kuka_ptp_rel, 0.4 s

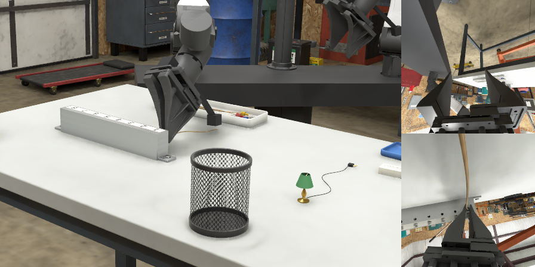R joints -4 58 55 14 115 36, 717 -399 28, 69 -47 -55, 68 69 26, 8. L joints 37 -8 118 43 61 -31, 269 68 109, 4 -62 -78, 97 21 -13, 75. Camera 1857 -494 389, -95 13 -30, 13 99 3

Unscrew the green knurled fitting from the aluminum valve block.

R: PTP_REL {A1 0.01, A2 0.01, A3 0.04, A4 -0.38, A5 -0.04, A6 0.08}
R: GRIP(18.9)
